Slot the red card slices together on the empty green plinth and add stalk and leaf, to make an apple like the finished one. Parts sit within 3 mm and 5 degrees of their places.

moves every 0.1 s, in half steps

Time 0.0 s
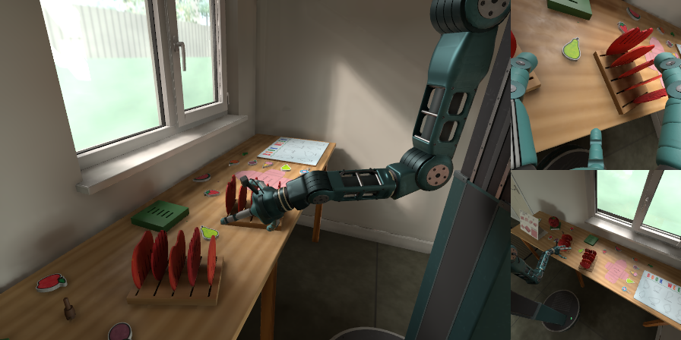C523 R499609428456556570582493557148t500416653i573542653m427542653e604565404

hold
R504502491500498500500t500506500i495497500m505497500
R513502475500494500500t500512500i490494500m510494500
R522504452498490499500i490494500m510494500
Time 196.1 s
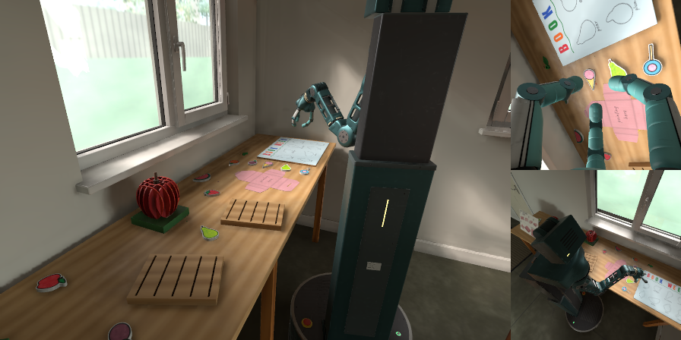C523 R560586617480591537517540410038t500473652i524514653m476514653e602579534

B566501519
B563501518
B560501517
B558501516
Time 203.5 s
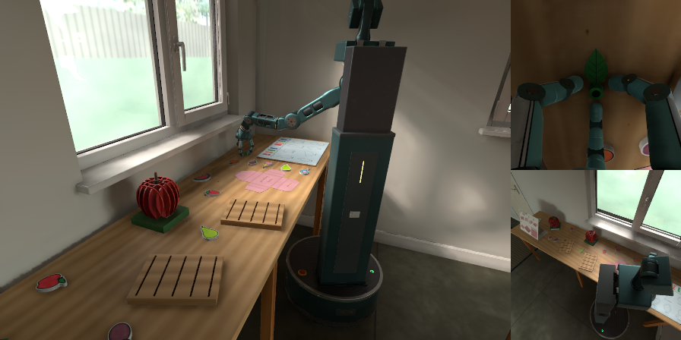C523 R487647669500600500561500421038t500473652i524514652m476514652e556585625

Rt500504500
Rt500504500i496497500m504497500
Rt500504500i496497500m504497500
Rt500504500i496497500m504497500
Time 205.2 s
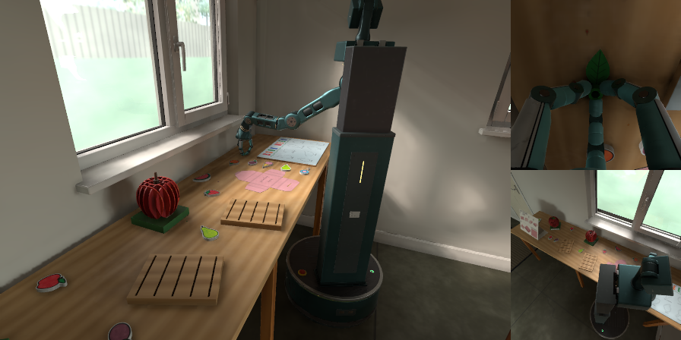C523 R487646669500600500561500421013t500485652i513507652m487508652e556585625

R519442518507504511500
R539436534513510520500
R556434547519514528500
R566436555520516532500
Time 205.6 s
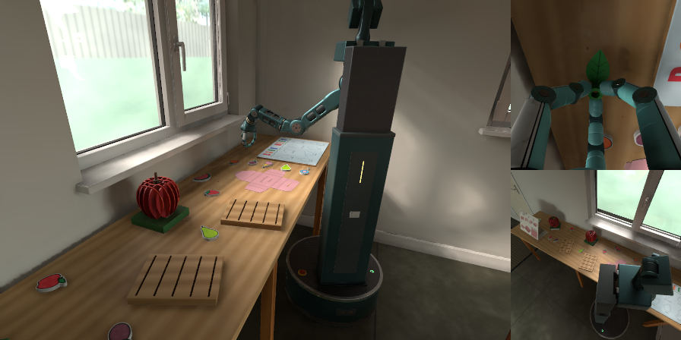C523 R493633675488599508556514418013t500485652i513507652m487508652e566595623

R573438557521518530500
R571438558521518528500
R570438556520518524500
R570438554517518519500
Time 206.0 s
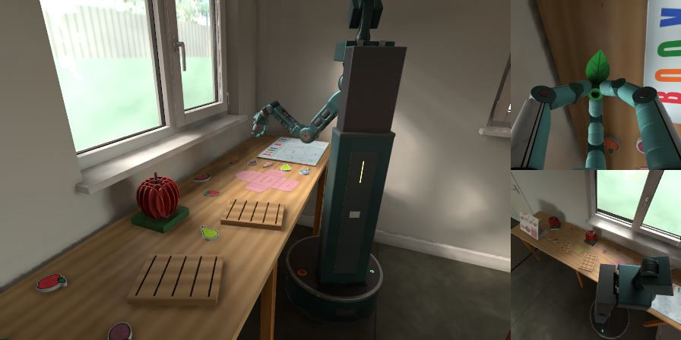C523 R507620687469592525540536416013t500485652i513507652m487508652e579604622

R568438554513518513500
R566438556510518510500
R564436557506518507500
R563434557502518501500
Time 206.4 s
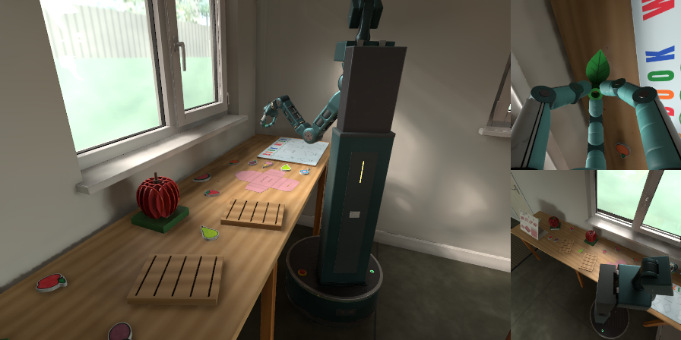C523 R521607699466587536525545415013t500485652i513507652m487508652e583604627

R563434557500518498500
R563436557497518495500
R559438552492516494500
R552446546492514494500
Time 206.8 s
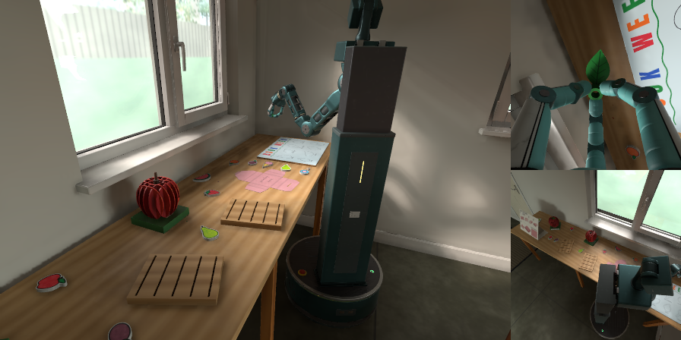C523 R534593711473589538516543411013t500485652i513507652m487508652e582597638

R541460534492510494500
R528472524495508495500
R513484513
hold
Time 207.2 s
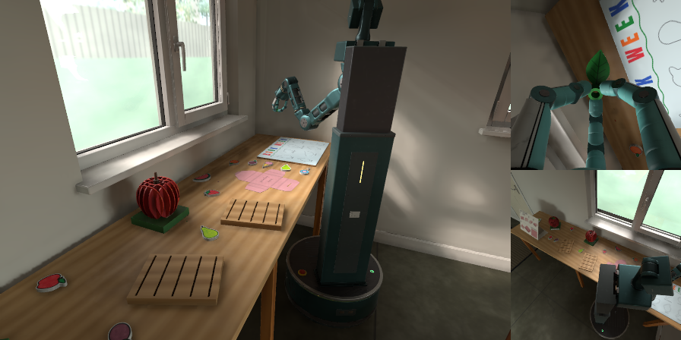C523 R541587717477591536512539409013t500485652i513507652m487508652e581591645

hold
hold
B498500499
B494500498
R501500498 B489500497
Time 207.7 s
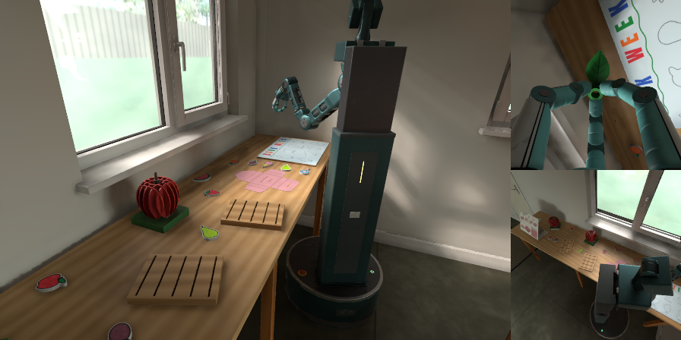C523 R541587716478591536511539409013t500485652i513507652m487508652e581591644

R501498496 B485500495
B480500494
B476500492
B471500491
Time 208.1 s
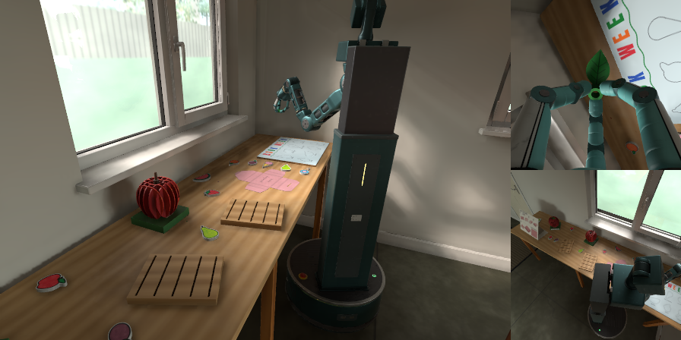C523 R543587709478591536510539408013t500485652i513507652m487508652e582591636

B467500490
B463500489
B459501487
B455501486
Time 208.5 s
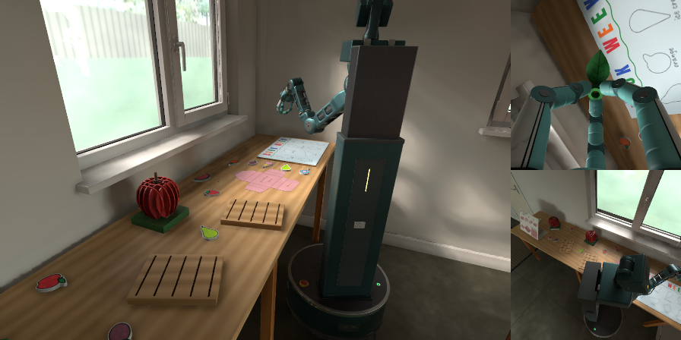C523 R548587697479591537507539408013t500485652i513507652m487508652e585591623

B452501486
B448501486
Rm512492493 B445501484
B441501483
